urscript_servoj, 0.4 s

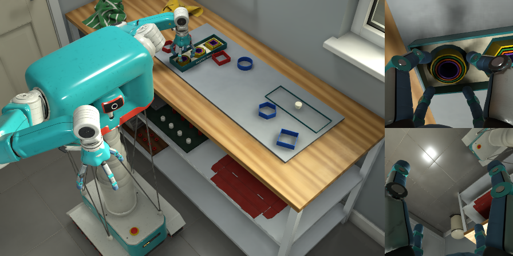R joints 108 66 -71 96 -64 105 148, 431 -241 387, 0 0 -100, 0 100 0, 126, tips 0 -73 123, 72 0 123, 0 72 123, -72 0 123. L joints -63 9 70 130 -114 102 73, -111 548 65, 0 1 -100, -56 83 0, 67, tips 0 40 123, 40 0 123, 0 -40 123, -40 0 123. Torso joints 417. Base. Camera 1206 -560 1459, -50 44 -75, 67 74 -2
servoj([1.8869, 1.1588, -1.2307, 1.6821, -1.1114, 1.8380, 2.5812]) # right
rq_move(0) # right
set_thumb([0.000, -0.073, 0.123]) # right
set_index([0.072, 0.000, 0.123]) # right
set_middle([0.000, 0.072, 0.123]) # right
set_ring([-0.072, 0.000, 0.123]) # right
servoj([-1.0973, 0.1616, 1.2164, 2.2725, -1.9822, 1.7888, 1.2747]) # left
rq_move(119) # left
set_thumb([0.000, 0.040, 0.123]) # left
set_index([0.040, 0.000, 0.123]) # left
set_middle([0.000, -0.040, 0.123]) # left
set_ring([-0.040, 0.000, 0.123]) # left
set_torso([0.417])
set_base([0.000, 0.000, 0.0000])

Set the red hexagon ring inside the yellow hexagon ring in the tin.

servoj([1.8884, 1.1582, -1.2303, 1.6802, -1.1108, 1.8396, 2.5808]) # right
servoj([-1.1635, 0.1220, 1.3114, 2.1161, -1.9240, 1.7660, 0.9985]) # left
rq_move(95) # left
set_thumb([0.000, 0.046, 0.123]) # left
set_index([0.047, 0.000, 0.123]) # left
set_middle([0.000, -0.046, 0.123]) # left
set_ring([-0.046, 0.000, 0.123]) # left
